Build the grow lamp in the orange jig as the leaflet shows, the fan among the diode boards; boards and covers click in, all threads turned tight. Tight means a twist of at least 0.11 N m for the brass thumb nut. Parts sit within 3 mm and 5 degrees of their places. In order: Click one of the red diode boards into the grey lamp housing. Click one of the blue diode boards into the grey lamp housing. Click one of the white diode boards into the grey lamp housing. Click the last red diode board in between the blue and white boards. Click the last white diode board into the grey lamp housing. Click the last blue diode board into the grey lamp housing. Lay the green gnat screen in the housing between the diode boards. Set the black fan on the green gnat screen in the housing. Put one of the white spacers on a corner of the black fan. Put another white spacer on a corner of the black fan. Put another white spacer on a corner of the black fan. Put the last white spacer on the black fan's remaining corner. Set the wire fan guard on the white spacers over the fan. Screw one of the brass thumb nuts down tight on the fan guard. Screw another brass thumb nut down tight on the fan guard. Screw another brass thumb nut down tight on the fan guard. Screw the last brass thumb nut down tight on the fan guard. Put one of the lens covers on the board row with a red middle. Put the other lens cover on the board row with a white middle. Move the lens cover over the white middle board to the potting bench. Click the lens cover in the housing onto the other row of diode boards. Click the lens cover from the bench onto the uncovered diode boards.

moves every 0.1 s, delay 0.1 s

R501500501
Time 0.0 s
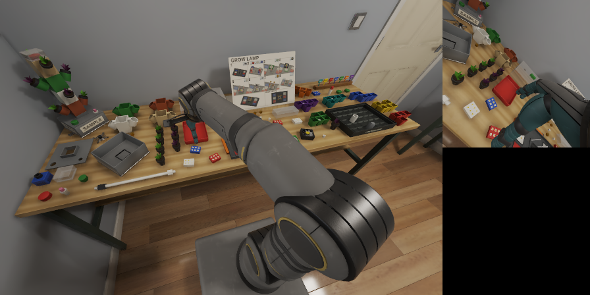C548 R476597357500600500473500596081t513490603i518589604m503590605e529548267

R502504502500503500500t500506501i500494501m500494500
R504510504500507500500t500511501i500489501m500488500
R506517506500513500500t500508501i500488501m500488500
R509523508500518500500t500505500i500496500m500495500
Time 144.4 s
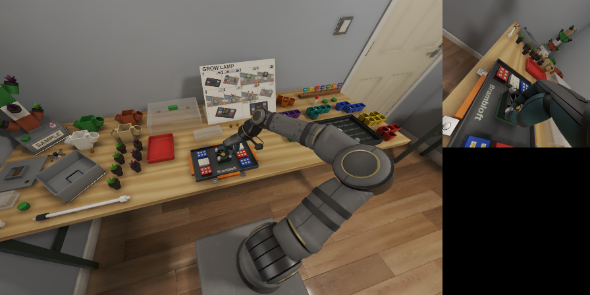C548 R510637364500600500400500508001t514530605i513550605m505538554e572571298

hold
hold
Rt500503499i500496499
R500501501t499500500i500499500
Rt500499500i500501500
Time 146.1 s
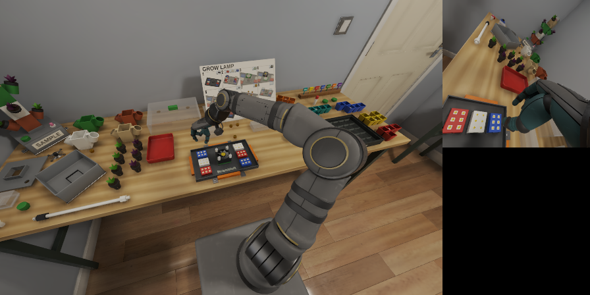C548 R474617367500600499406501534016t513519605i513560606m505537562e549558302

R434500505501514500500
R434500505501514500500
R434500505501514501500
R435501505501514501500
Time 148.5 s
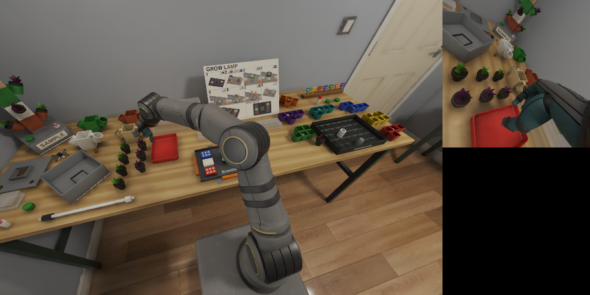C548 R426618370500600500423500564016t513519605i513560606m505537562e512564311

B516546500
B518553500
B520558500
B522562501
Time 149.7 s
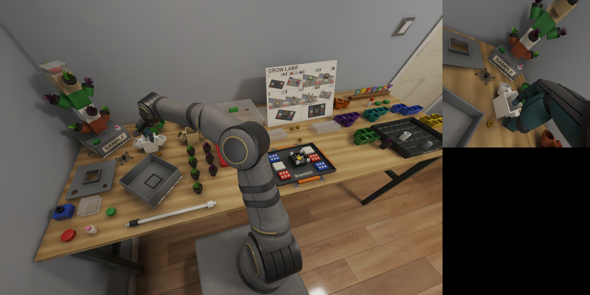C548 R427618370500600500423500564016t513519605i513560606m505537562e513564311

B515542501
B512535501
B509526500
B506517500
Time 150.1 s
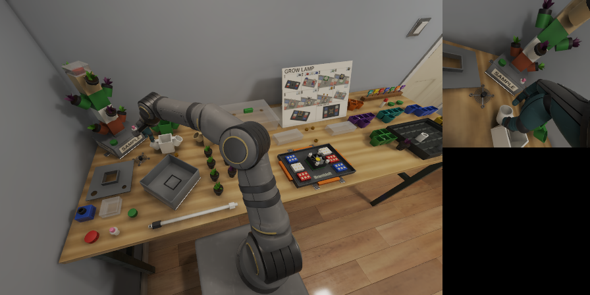C548 R427618370500600500423500564016t513519605i513560606m505537562e514564311

B503508500
hold
hold
hold
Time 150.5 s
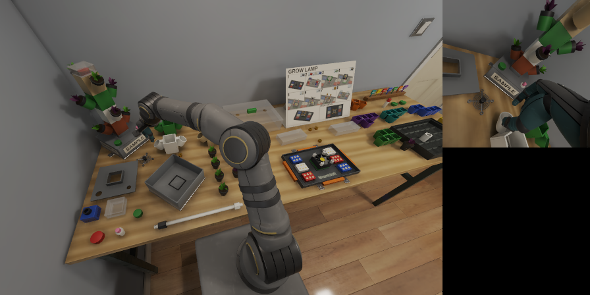C548 R427618370500600500423500564016t513519605i513560606m505537562e513564311

hold
R489500498
R477502495
R465508492
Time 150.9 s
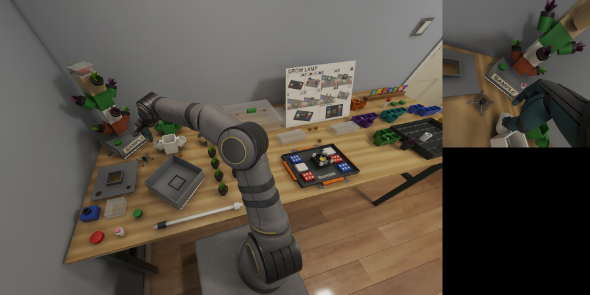C548 R423618369500600500423500564016t513519605i513560606m505537562e510566311

R463515492
R471520494
R482522496
R493516499
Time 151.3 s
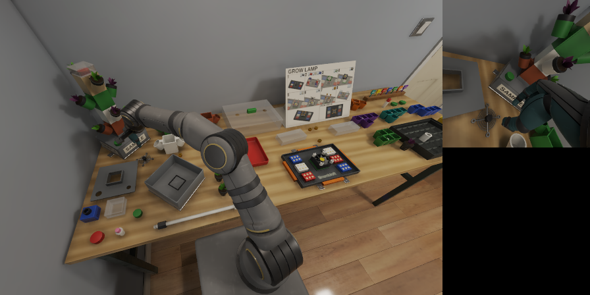C548 R412624367500600499423501564016t513519605i513560606m505537562e501572312

hold
hold
R501499500
hold
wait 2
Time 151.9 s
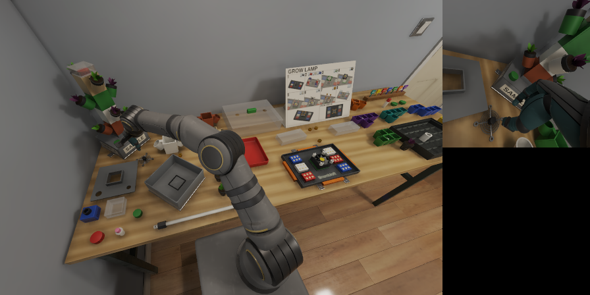C548 R411626367500600500423500564016t513519605i513560606m505537562e501572313

R501510502
R501521504
R501533505
R501538505501500500500
R501536504
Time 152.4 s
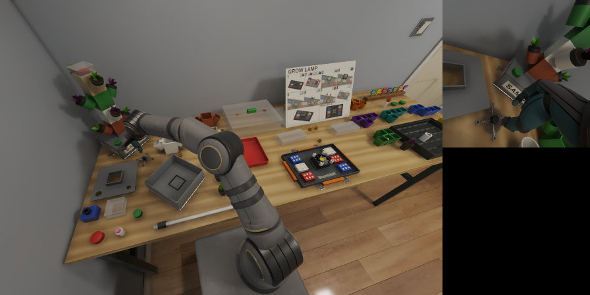C548 R411633368500600500423500564016t513519605i513560606m505537562e500574314

R502530503
R501521501
R501515500
R501508500
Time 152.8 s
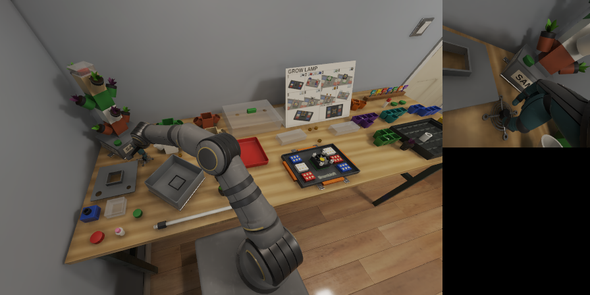C548 R411645369500600501423500564016t513519605i513560606m505537562e499577315

R501503500
hold
hold
hold
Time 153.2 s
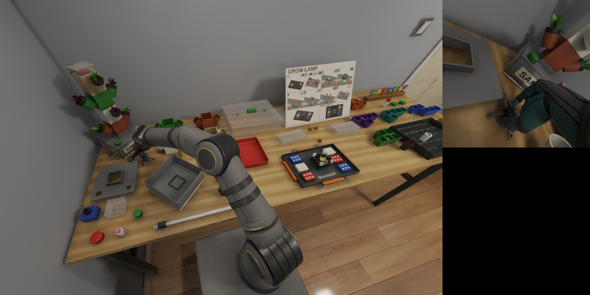C548 R411647369500600501423500564016t513519605i513560606m505537562e498578315

R501500500499501500500t500506500i500494500
hold
Rt500506500
Rt500505500i500494500
Rt500505500i500494500
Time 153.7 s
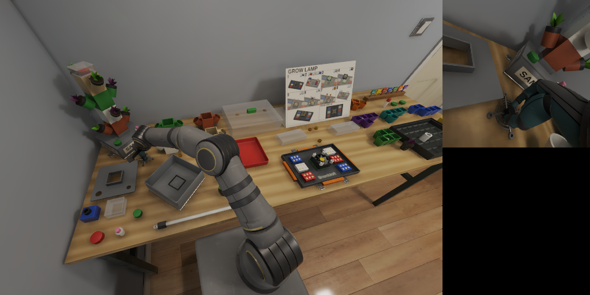C548 R411647368500600500424500565007t513526605i513554606m505537562e498578315

Rt500505500i500494500
Rt500503499i500497499
Rt500507497i501493497m500500499
Rt501511496i502489496m500500497
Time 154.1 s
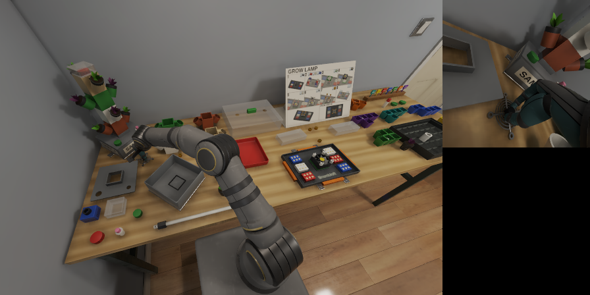C548 R411647368500600500424500565005t513527605i513551606m505537562e498578315

Rt501512496i502489496
Rm500500497
R501497500i502489496m500500497
R501485500
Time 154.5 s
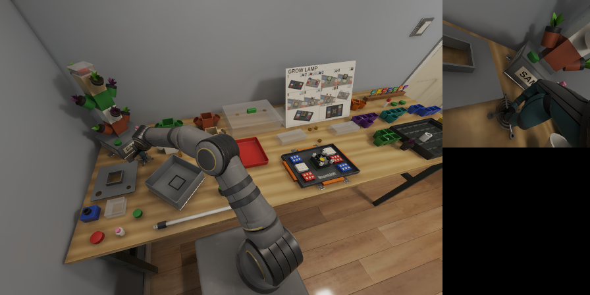C548 R411647368500600500424500565004t513528604i513551605m505537559e498578315

R502469500m500500497
R505453501500501501500
R511445501
R526447504500501500500m500500498
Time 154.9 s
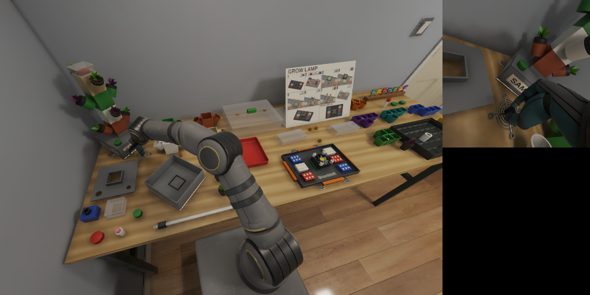C548 R413633369500600500424500565004t513528604i514550605m506537556e501573313

R540456505500502500500e533473492
R554473506500503500500
R560487506500503500500m500501498
R563496507500503500500
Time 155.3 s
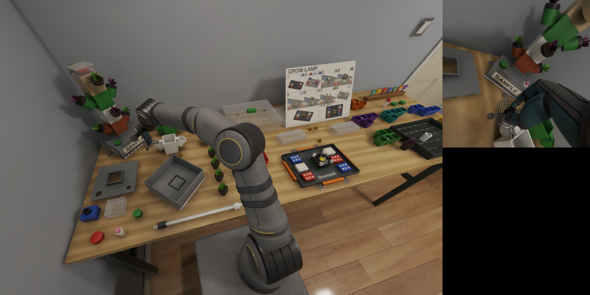C548 R430621371499600500426499567004t513528604i514550605m506537554e514563309

R564499507499504500500
R565500508499505499500
R565500508499505499500
R564500509500505499500
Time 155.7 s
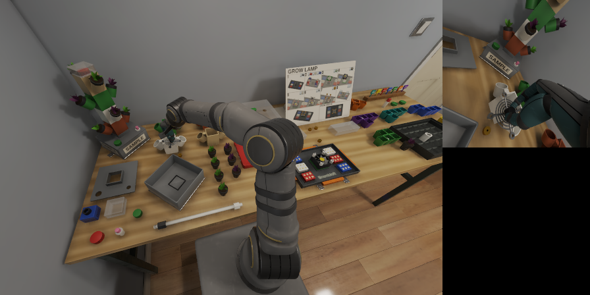C548 R453621373500600500430500571004t513528604i514550605m506538553e527555302

R564500509500505500500
R564500509499505500500
R564500509499505500500
R564500509499505500500e518495484
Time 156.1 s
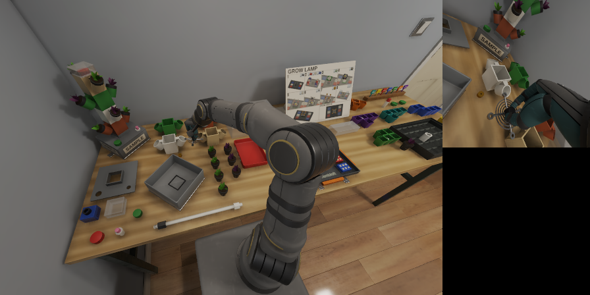C548 R474621376499600500434499575004t513528604i514550605m506538553e533553296

R565500509500506500500e517496485
R565500508500506500500
R565500506500506499500
R564500504500506499500
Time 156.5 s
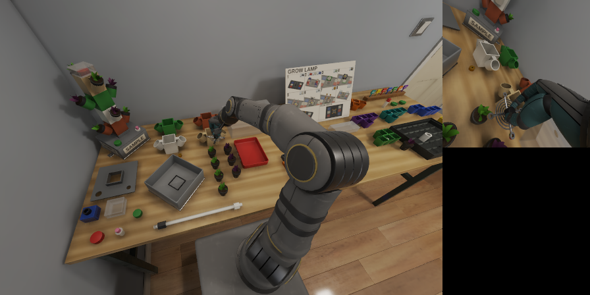C548 R500621379499600500440499580004t513528604i514550605m506538553e540551289

R565501503500506499500
R565500501500506500500
R564500499499506500500
R564500497499506500500
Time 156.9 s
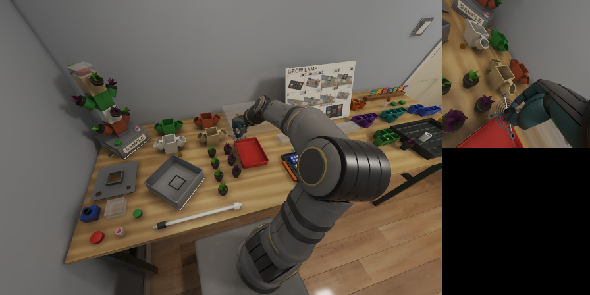C548 R523622380499600500446499584004t513528604i514550605m506538553e543550285

R564500496500507500500
R564500494500507500500e516503493
R564500492500507499500t502511497i501490497e518504493
R563500490500506499500e519505493
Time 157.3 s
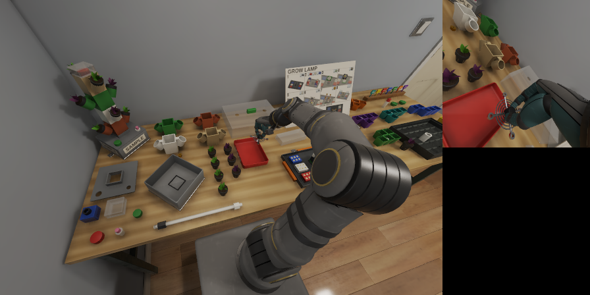C548 R547622377499600500454499589004t513527604i514550605m506538553e549551282

R563500488500506499500e518505494
R562500487500506500500e518506494
R562501486500506500500
R562501485500506500500
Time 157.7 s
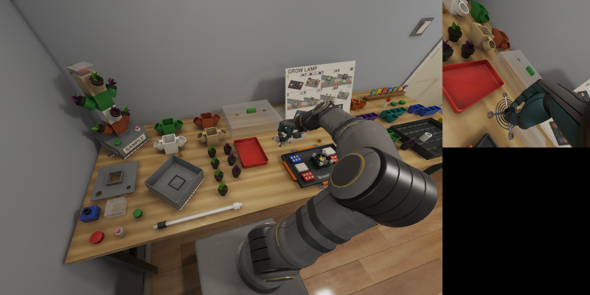C548 R567622373499600501460499592004t514528604i513551606m506538553e554553280

R562500484499506500500
R562500483499506500500
R561501483500506499500
R559505483500506499500
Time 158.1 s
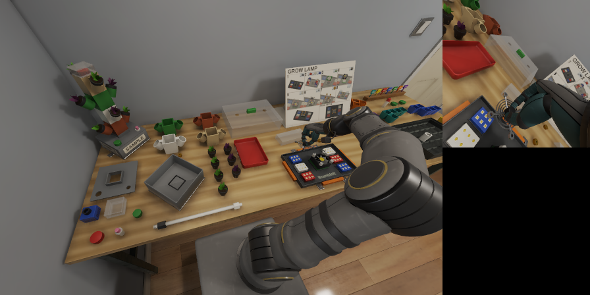C548 R590622367499600500467500594004t514528604i513551606m506538553e562556279

R553509484500505499500
R538517488500504500500
R521522494
R508518498
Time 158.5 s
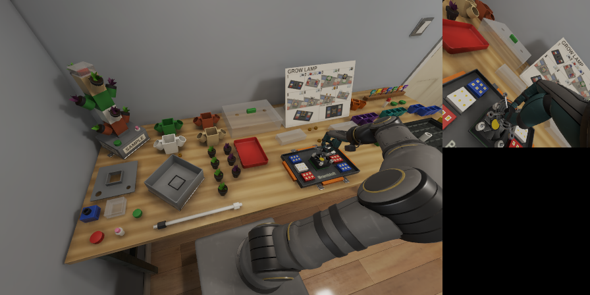C548 R608627362499600501473499596004t514528604i513551606m506538553e571562278

R502510500
hold
hold
R499500501
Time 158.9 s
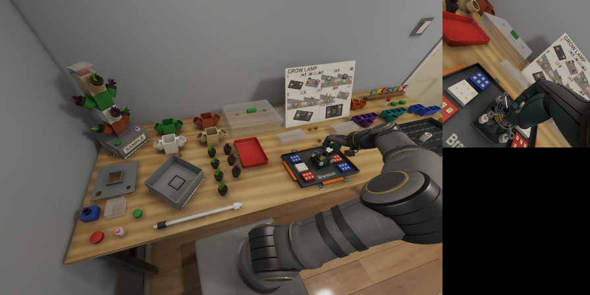C548 R609630362499600501473499596004t514528604i513551606m506538553e572563278

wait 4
R498500501
hold
hold
hold
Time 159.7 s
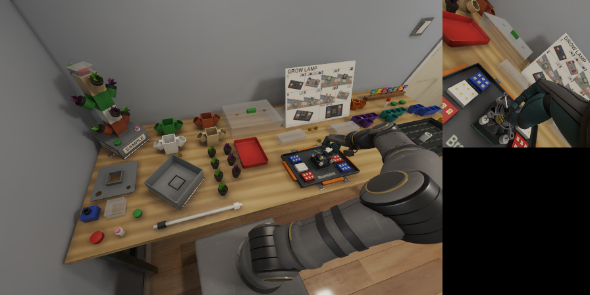C548 R608630362499600501473499596004t514528604i513551606m506538553e572563278

R500499499
R501500498501499499500
R501500498
R501501499
R500502500
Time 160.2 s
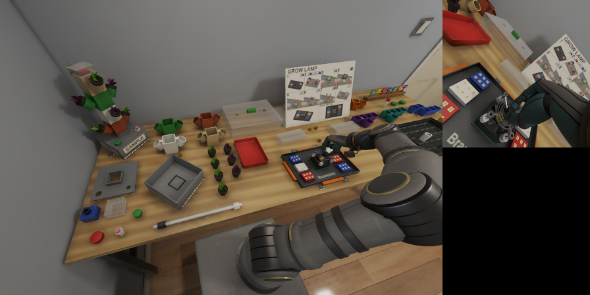C548 R609630361500600502472499596004t514528604i513551606m506538553e572563277

R500504500
R500504501
R500504501
hold
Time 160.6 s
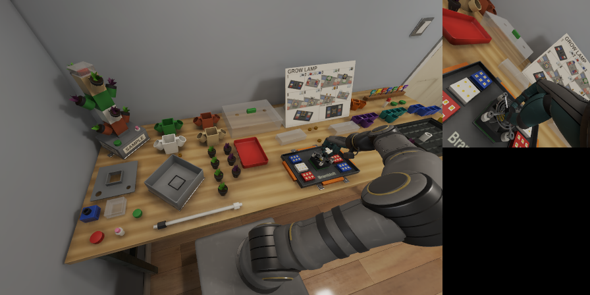C548 R609632361500600502472499596004t514528604i513551606m506538553e572563277

hold
hold
R500503500
R500506501501501500500
hold
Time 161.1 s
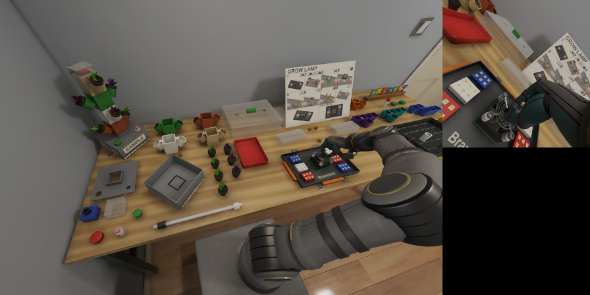C548 R609633361500600502472499596004t514528604i513551606m506538553e573564277

hold
hold
R499501500t500508497i501491497
Rt500503499i500497499
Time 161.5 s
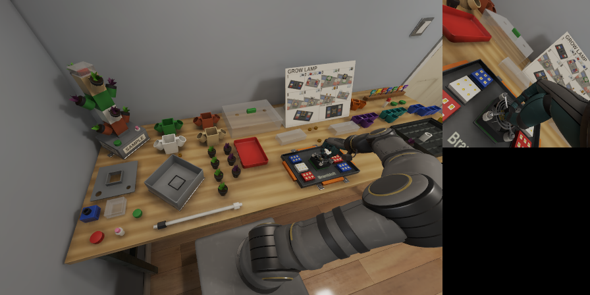C548 R609634361500600502473498596004t514528604i513551606m506538553e573564277

Rt500499500i500501500
R500497501t500499500
R498485501500499500500t500498500i500502500
R492473501500497500500t500498500i500502500
R475470502500493500500t501494500i500506500m500500501
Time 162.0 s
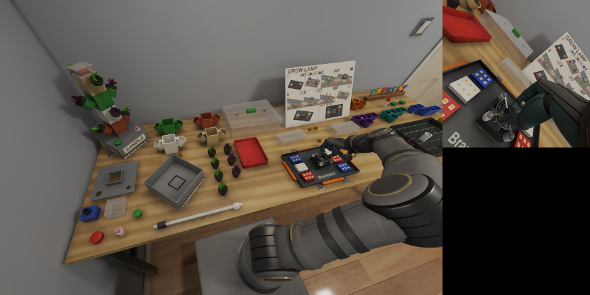C548 R609631361500600503472498596007t513526604i513553606m506538553e571562277

R457475504499488500500t500492500i500507500m500501503
R443486505499484500500m500500505e481486496
R438494505499481500500m500500505
R437499505500479500500m500500505
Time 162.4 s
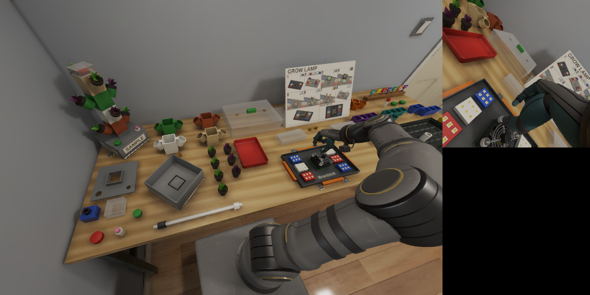C548 R596623362500600502460498592017t513519604i513559606m506538555e566558276

R437500505500478500500m500499504
R438500505500478500500m500499503
R440500504499478501500m500499503
R442500504499478501500
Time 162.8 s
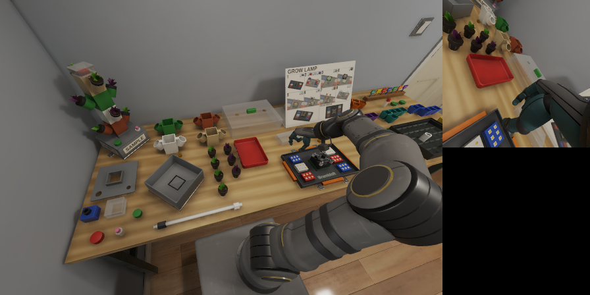C548 R573623364500600502437499578019t513518604i513560606m506537561e560555276

R443500505499478501500
R444500505500478500500
R446500504500478500500
R447500504500478500500
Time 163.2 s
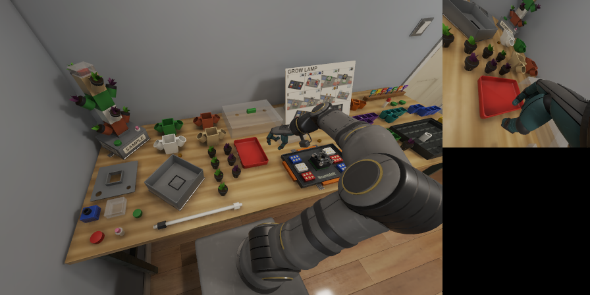C548 R552623365500600501418499557019t513518604i513561606m506537563e558554279

R447500504499478500500
R446500505499478500500
R446500505500478500500
R446500504500478501500
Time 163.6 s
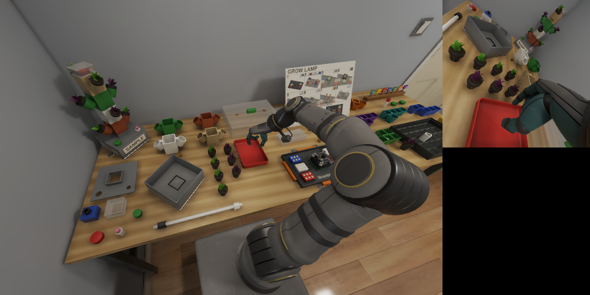C548 R530623367500600500404500529019t513518604i513561606m506537563e558556288

R446500504500478501500
R445501504500478500500
R443501505500478500500
R440500505500478500500
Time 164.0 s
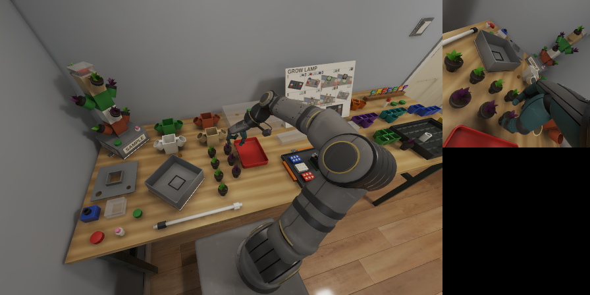C548 R509623368500600500400500501019t513518604i513561606m506537563e557561299

R439500505500478500500
R437500504500479500500
R436500504500479500500
R436500504500480500500
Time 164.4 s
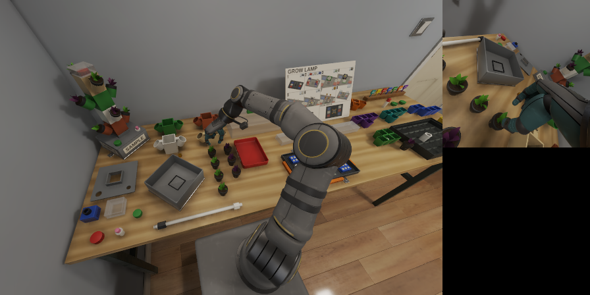C548 R490623369500600500403500476019t513518604i513561606m506537563e551566311

R436500505500481500500
R436501505500483500500
R439503504501484501500
R449508503501487501500
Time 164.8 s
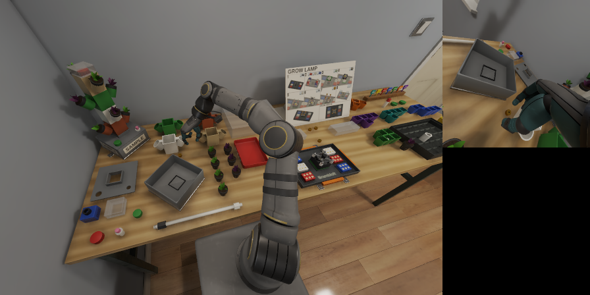C548 R466623371501600499411500453019t513518604i513561606m506537563e535575324

R463511502501491501500
R480509501500495500500
R492504500
hold
